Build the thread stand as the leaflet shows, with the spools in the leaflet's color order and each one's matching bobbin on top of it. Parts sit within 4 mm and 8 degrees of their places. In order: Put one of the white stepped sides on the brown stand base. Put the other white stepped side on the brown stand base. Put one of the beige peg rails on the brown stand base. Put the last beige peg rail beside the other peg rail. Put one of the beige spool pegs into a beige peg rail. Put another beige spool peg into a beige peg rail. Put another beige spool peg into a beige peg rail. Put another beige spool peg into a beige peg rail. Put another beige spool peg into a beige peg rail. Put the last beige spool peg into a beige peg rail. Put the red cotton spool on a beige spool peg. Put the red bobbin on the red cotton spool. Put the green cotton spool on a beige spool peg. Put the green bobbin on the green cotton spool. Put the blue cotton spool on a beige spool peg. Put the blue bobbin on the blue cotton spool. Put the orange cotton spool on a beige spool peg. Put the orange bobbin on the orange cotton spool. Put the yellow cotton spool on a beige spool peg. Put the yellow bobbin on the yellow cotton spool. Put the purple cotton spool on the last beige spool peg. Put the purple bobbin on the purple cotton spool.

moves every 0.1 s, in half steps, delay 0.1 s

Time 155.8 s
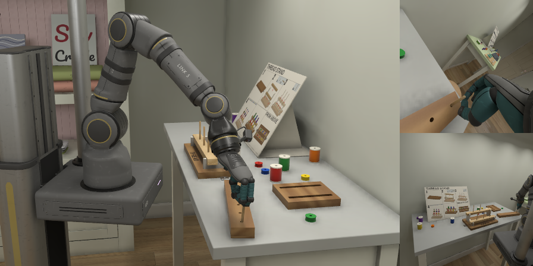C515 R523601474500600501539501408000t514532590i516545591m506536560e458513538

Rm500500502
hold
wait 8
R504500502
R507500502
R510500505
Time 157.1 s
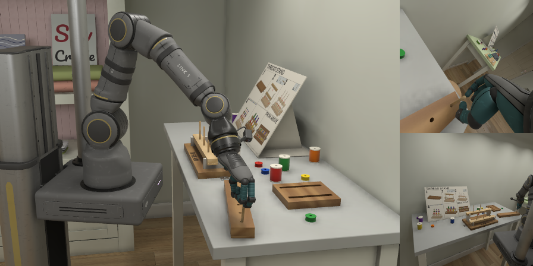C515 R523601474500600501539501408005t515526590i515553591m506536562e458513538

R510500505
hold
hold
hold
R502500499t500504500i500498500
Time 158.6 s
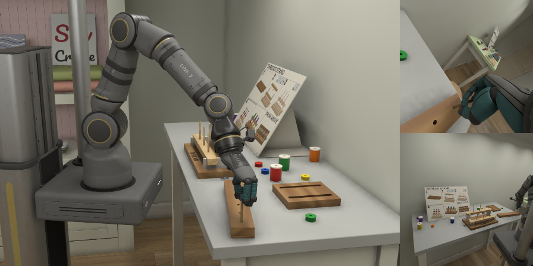C515 R525601475500600501539501408000t514533591i516544592m506536562e459513538

hold
Rm500500498
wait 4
R500500500
hold
hold
R500500500i500499499
Rt501498500i500503500m499500501
Rt500494500i499508500m499500502
Rt500493500i499509500
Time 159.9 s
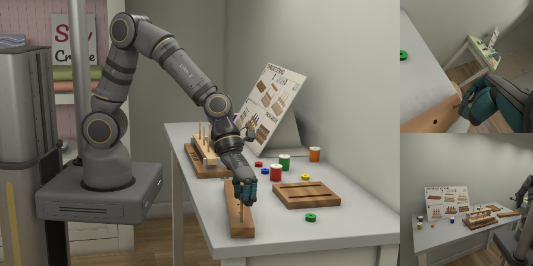C515 R525601475500600501539501408000t515533590i516545591m505536560e459513538

Ri499506500m500500502
hold
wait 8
R497500497
R493500495
R490500495
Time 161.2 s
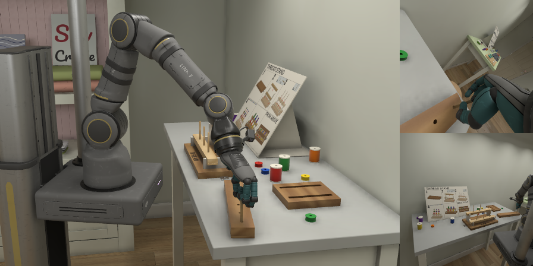C515 R525601475500600501539501408005t514527590i515552592m505536562e459513538

R490500495
hold
hold
hold
Rt500506500i500495500
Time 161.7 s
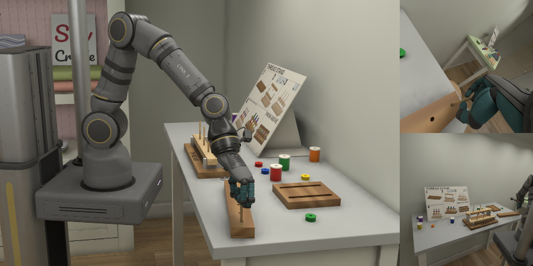C515 R523601474500600501539501408005t514527590i515552592m505536562e458513538

hold
hold
Ri501495500
Rt500502500i500495500
Rt500502500
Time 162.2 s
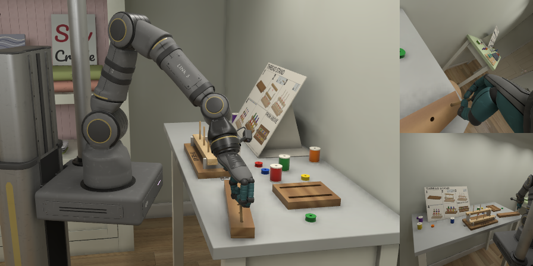C515 R523601474500600501539501408000t514532590i515548592m505536562e458513538

Rt500500499i500499498
R499500498m500500499
Rm500500498
Ri500498500
Rm500500498
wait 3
Ri500500499
Rt500499500i500501500
Rt500498500i500502500
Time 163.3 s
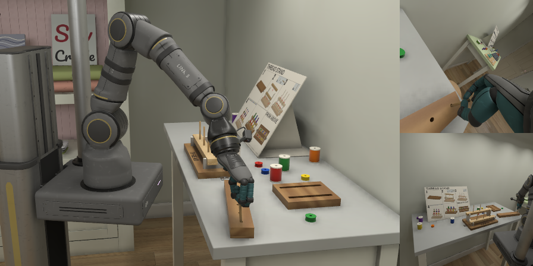C515 R523601474500600501539501408000t514531590i516546592m505536559e458513538

Rt500497500i500502500
Rt500497500i499503500
Rt500496500i499506500m500500502
Ri499505500
hold
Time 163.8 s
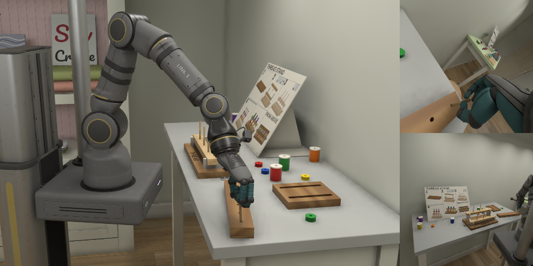C515 R523601474500600501539501408003t514528590i515550592m505536560e458513538

Rm500500501
Rm500500501
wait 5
R497500497
R495500497t500502501i500497500
Rt501505501i501495500
R497500497i501495500
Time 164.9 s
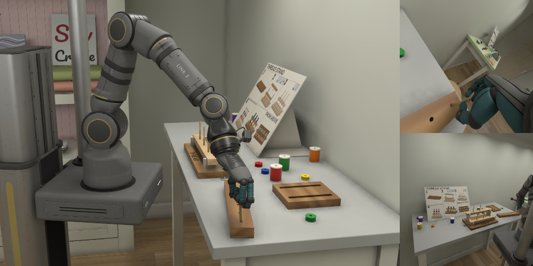C515 R523601474500600501539501408006t514526590i515553592m505536562e457513538

Ri501494500
Rt500502500i501495500
Rt500503499i501495499
Rt500500499i500499499
Rm500500499
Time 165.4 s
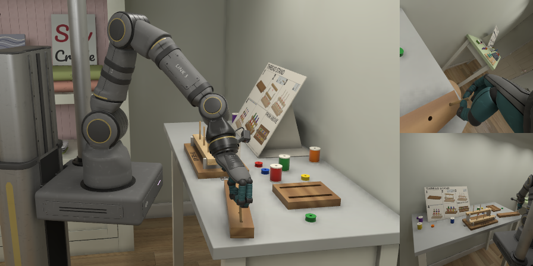C515 R522601474500600501539501408000t515530591i516546592m505536562e457513538

Rm500500498
Rt500502499i500498499
Rm500500498
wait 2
R500484500
R501464502
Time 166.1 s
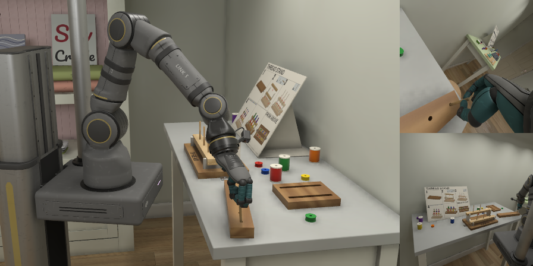C515 R522601474500600501539501408000t515530590i516545592m505536559e457513538

R501440510500498500500
R502428527498494501500
R502426567498484501500
R502434606497476503500
R502446639497468503500
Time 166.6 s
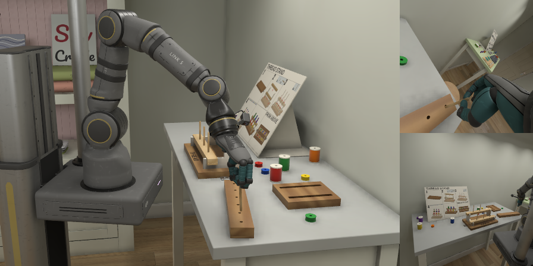C515 R522591476500600500541500409000t515530590i516545592m505536559e449511539

R501458653497466503500
R500466659497464503500
R501470660497464503500
R501470660497464503500
R503470662497464503500
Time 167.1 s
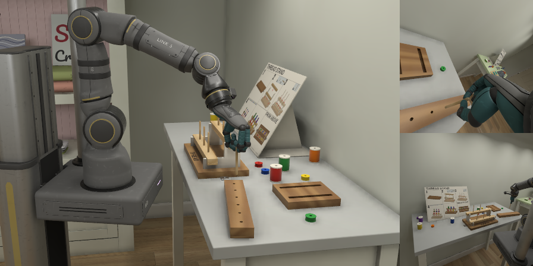C515 R522580509499600496562498422000t515530590i516545592m505536559e431510541

R501470663498464501500
R501468663498462501500e488502489
R501468663497462500500
R501470660497462500500
R501474660496464501500
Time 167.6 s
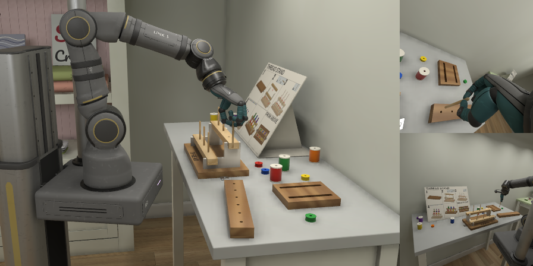C515 R523574542500600493581496441000t515530590i516545592m505536559e426511540

R502478657498464501500
R501494642498468501500
R500514616498474501500
R500530577500482500500
R500534540
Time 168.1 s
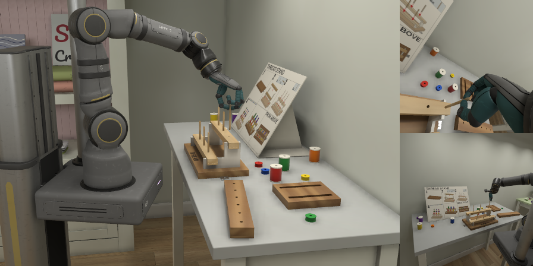C515 R523571574501599490592495462000t515530590i516545592m505536559e432510543

R501526513
hold
hold
hold
hold
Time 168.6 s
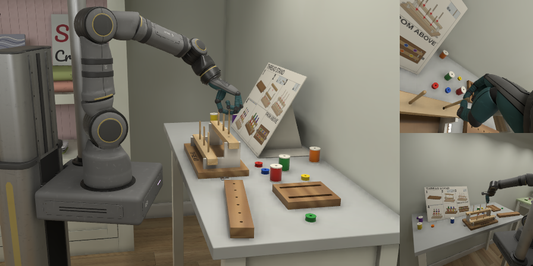C515 R522575579502600491594495466000t515530590i516545592m505536559e435509545

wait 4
R502502499497500500500
R502504499496498498500
R502508499
R502508499
R502508499
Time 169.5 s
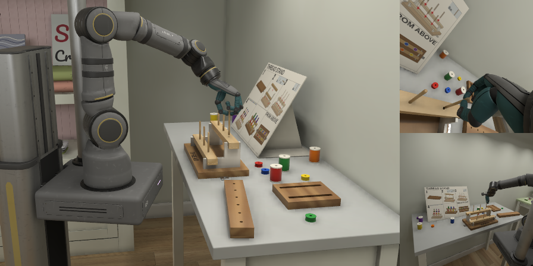C515 R523576579503599489594494467000t515530590i516545592m505536559e435509545

R502508499
hold
hold
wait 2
R502504499
R502508499
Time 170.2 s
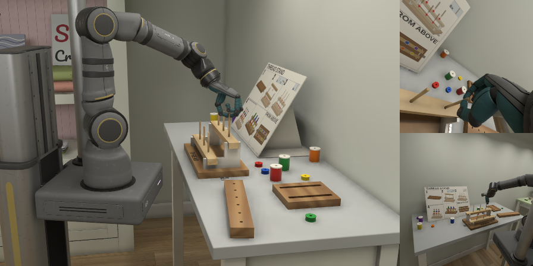C515 R523577579503599489594493467000t515530590i516545592m505536559e436509545

R502512499
R500512497
R500514497
R500512497t500501500
R502510499i500499500
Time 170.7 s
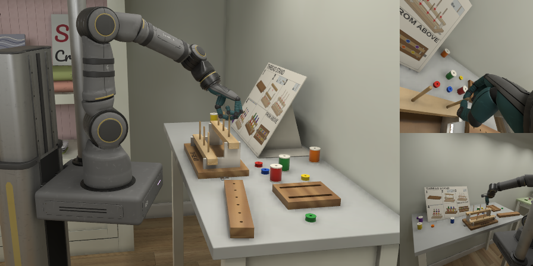C515 R523579579503599489594493467000t515530590i516545592m505536559e436509545

Rt500499500i500501500
Rt500499500i500502500
Rt500498500i500502500
Rt500497500i499503500
Rt500495500i499506500m500500501
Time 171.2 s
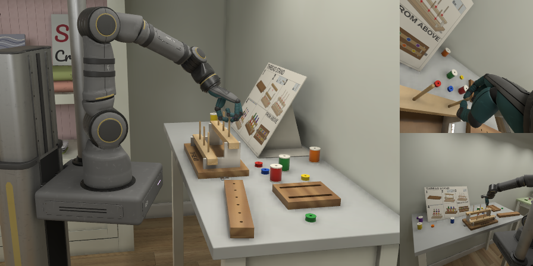C515 R523581579503599489594493467000t515529591i516547592m505536559e437509546

Rt500498500m500500502
Rt500499500
Rm500500502
hold
hold
R500480497
